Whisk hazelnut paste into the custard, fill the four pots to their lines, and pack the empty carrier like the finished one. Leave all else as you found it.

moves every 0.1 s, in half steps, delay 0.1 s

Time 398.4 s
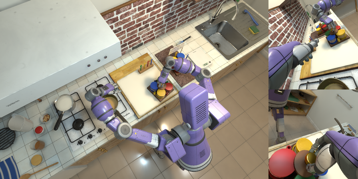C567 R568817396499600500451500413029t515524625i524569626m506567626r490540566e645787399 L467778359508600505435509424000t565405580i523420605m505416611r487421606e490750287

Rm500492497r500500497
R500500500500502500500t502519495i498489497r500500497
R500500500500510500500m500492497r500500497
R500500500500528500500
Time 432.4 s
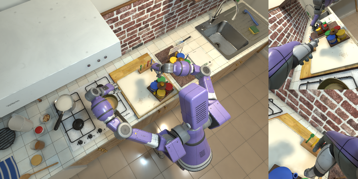C567 R550805418501600499438501578033t515513625i515578625m506543575r490541566e640776399 L467778359508600505435509424000t565405580i523420605m505416611r487421606e490750287

R426510579t500509500i500493500e423494487
R426510579t500509500i500495500
R429508576t500500499i500497500
R432514573501498501500t500500499i500498500
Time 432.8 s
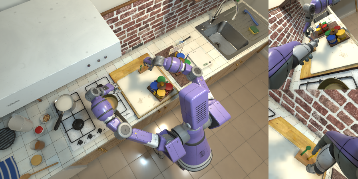C567 R535807434501600499438501578017t515524625i515569625m506543575r490541566e623775396 L467778359508600505435509424000t565405580i523420605m505416611r487421606e490750287

R451524553t500500499i500499500
R471536530t500506500i500496499m500501499
R487528513t500500501i500498500m500501500
R496512504t500503501i500499500
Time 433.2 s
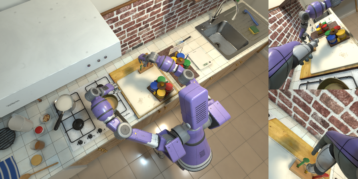C567 R526813444501600499437501578014t515526624i515566625m506543574r490541566e607775390 L467779359508600505435509424000t565405580i523420605m505416611r487421606e490750287

Rt500502500i500496500m500500499
Rt500502500i499500500m500499500
R500502500t500501500i500501500
R499510496m500500501
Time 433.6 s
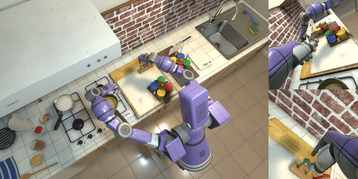C567 R525813444500600500437500578012t515527624i515564625m506543574r490541566e606776390 L467778359508600505435509424000t565405580i523420605m505416611r487421606e490750287

R496520493501502501500t500502500i500498500
R496526493t500506500i500496500
R499526496i500495500
R499516499t500505500i501495500
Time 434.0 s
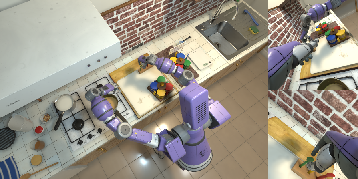C567 R525817443500600500438500578008t515530625i515563625m506543574r490541566e607778390 L467778359508600505435509424000t565405580i523420605m505416611r487421606e490750287

Rt500505500i501495500
Rt500505500i501495500
Rt500505500i500495500
Rt500505500i500495500
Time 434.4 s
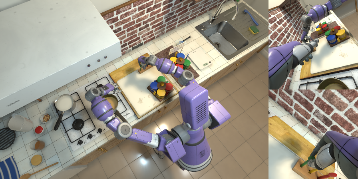C567 R525819443500600500438499578000t515536625i516558626m506543575r490541566e607780390 L467778359508600505435509424000t565405580i523420605m505416611r487421606e490750287

Rt500505500i500495500
Rt500501500i500497500
Rt500505498i501495498m500500499
Rt501510496i502490496m500500497r500500497
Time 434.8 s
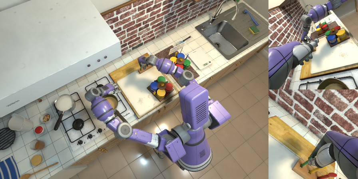C567 R525819443500600500438499578000t515538625i516555626m506543575r490541566e607780390 L467778359508600505435509424000t565405580i523420605m505416611r487421606e490750287

Rt501513495i502489495
Rm500500497
Ri502489496m500500497r500500497
R500488500m500500497
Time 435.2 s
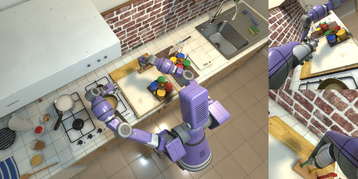C567 R525819443500600500438500578000t515540624i516554625m506544571r490541563e607780390 L467778359508600505435509424000t565405580i523420605m505416611r487421606e490750287

R500468500m500500497r500500497
R500452500
R500448500t502511496m500500497r500501497
R501464499
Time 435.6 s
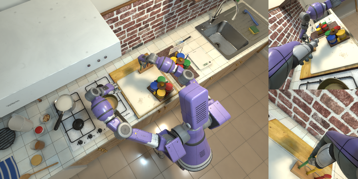C567 R525812443500600500438499578000t515540624i517554626m507544568r490541559e607777390 L467778359508600505435509424000t565405580i523420605m505416611r487421606e490750287

R500480500
Ri501488495m500500497r500501498
hold
hold
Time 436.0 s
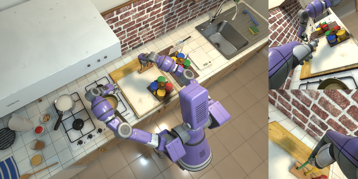C567 R525808443500600500438500578000t515540624i516554625m507544565r490542557e606774390 L467778359508600505435509424000t565405580i523420605m505416611r487421606e490750287

R508480494i502489496m500501498r499501499
R520462488e531478514
R546462475501500501500
R573478459501500501500
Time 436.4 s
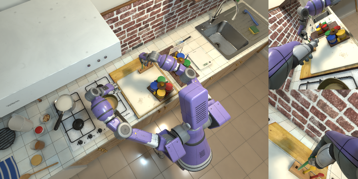C567 R527803441499600501438499578000t515540624i516554625m507545563r489543555e609772391 L467779359508600505435509424000t565405580i523420605m505416611r487421606e490750287

R588482452501500501500
R591484449501500501500
R588486449
R590486448500498500500
